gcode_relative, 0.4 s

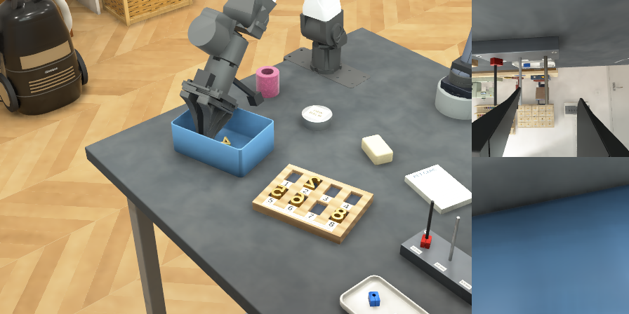R 450 -260 24, 68 12 -72, -19 98 -1, 10. L 348 295 94, 87 -13 -48, 26 94 21, 75. Camera 1136 585 797, -54 -59 -60, -72 69 -4

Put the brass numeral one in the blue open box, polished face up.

T1 G91 G1 X-0.1 Y-1.2 Z11.8 A0.0 B0.3 C-0.2 S10.3
